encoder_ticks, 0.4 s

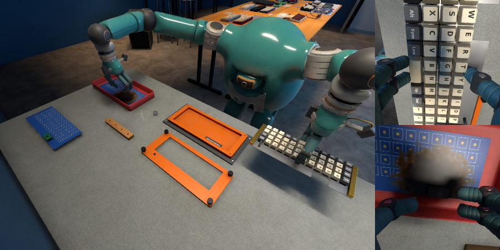R joints 112 86 -74 82 102 -99 -79, 546 -410 56, -11 0 -99, -19 98 2, 44, tips 0 -31 130, 12 29 130, -12 30 130. L joints 125 96 -74 115 -69 98 49, 446 309 122, -3 0 -100, 100 0 -3, 66, tips 0 42 145, 12 -42 147, -12 -41 147. Torso joints 317. Base. Camera 887 257 501, -56 -46 -69, -64 76 1
3326,3030,1211,2979,3206,927,1152,44,0,-31,130,12,29,130,-12,30,130,3472,3137,1207,3352,1265,3166,2605,66,0,42,145,12,-42,147,-12,-41,147,317,0,0,2048

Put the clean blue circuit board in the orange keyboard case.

3323,3025,1210,2968,3204,928,1145,44,0,-31,130,12,30,130,-12,30,130,3474,3129,1207,3346,1265,3169,2608,51,0,13,139,12,-18,143,-12,-18,143,316,7,-5,2058
